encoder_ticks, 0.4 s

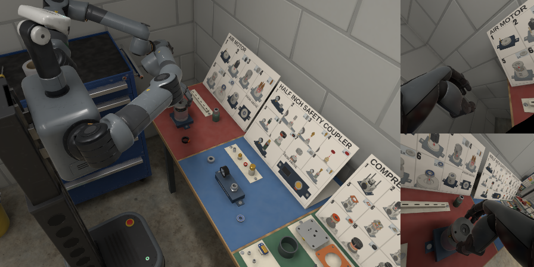R joints 98 -1 -89 54 -110 96 -57, 522 156 939, 3 1 -100, 65 -76 1, 59, tips 17 10 124, 27 86 125, 6 85 124, -13 42 57. L joints 109 96 -123 113 -145 51 -83, 591 406 1013, 33 17 -93, -81 -45 -37, 26, tips 17 -26 123, 25 -68 124, 6 -68 124, -13 -41 67. Torso joints 672. Base. Camera 28 -845 1861, 36 60 -71, 86 -52 0
3160,2039,1030,2660,795,3138,1404,59,17,10,124,27,86,125,6,85,124,-13,42,57,3292,3135,650,3334,404,2625,1099,26,17,-26,123,25,-68,124,6,-68,124,-13,-41,67,672,0,0,2048

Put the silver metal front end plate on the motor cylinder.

3156,2035,1026,2656,791,3132,1405,44,19,33,121,26,74,124,6,74,122,-13,41,57,3292,3133,650,3333,406,2628,1098,26,17,-26,123,26,-68,124,6,-68,124,-13,-41,66,672,0,0,2048
